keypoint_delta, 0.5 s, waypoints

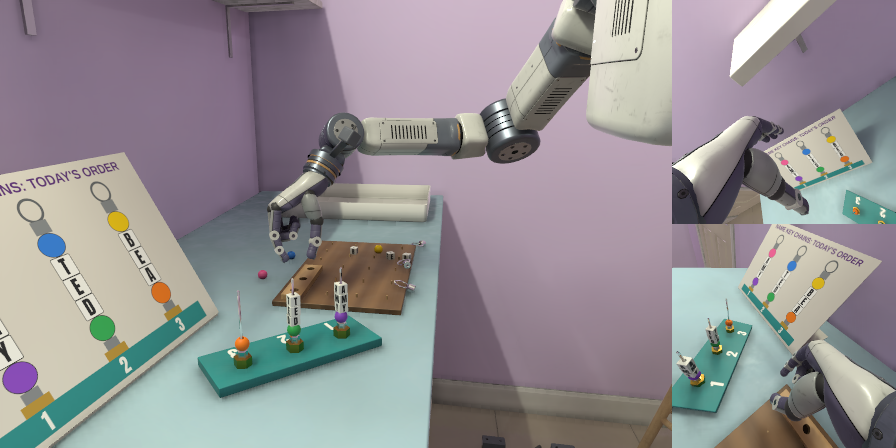R -68 266 815, 10 94 -33, -95 0 -30, 16, tips 15 25 124, 15 69 125, 6 43 74, -10 40 66, -22 40 59. L -215 -132 642, 0 100 0, 98 0 -21, 96, tips 15 12 123, 21 -106 124, 4 -106 125, -13 -107 122, -28 -104 102. Camera 364, 0 26 97, 100 2 0

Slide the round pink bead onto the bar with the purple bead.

R435550643485500489473500505t500500500i500500500m500500499r500500500l501499501 L500500500
